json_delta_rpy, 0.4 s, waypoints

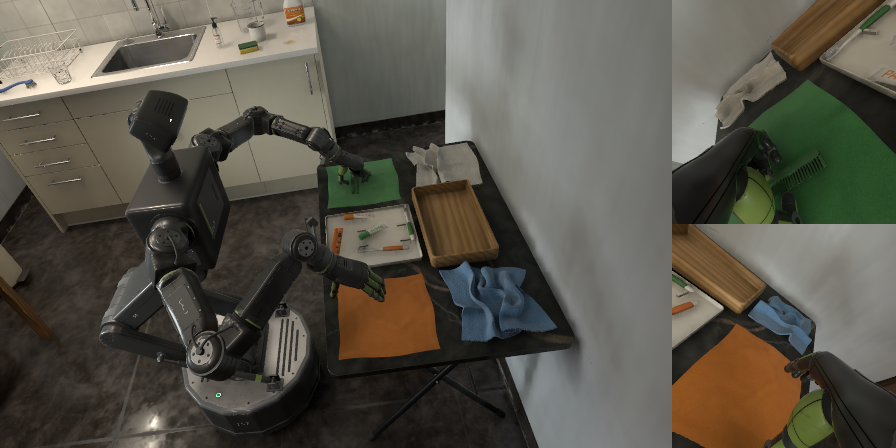R 495 -286 125, 0 0 -100, 100 0 0, 96, tips 15 -12 123, 21 106 124, 4 106 125, -13 107 122, -28 104 102. L 495 317 1, -1 0 -100, -100 -4 1, 24, tips 16 -20 106, 17 -74 108, 6 -44 74, -10 -40 66, -22 -39 59. Base. Camera 576 -1039 1029, -10 74 -66, 99 0 -15

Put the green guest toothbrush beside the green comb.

{"right": {"position": {"x": 0.1, "y": -0.1, "z": -0.1}}, "left": {"position": {"x": 14.2, "y": -24.5, "z": 73.6}, "thumb": {"thumb_x": -0.1, "thumb_y": -0.4, "thumb_z": 0.1}, "index": {"index_x": 0.0, "index_y": 0.8, "index_z": 0.0}, "middle": {"middle_x": 0.0, "middle_y": 0.0, "middle_z": 0.1}, "ring": {"ring_x": -0.1, "ring_y": 0.0, "ring_z": -0.7}, "little": {"little_x": 0.3, "little_y": 0.1, "little_z": -0.4}}}
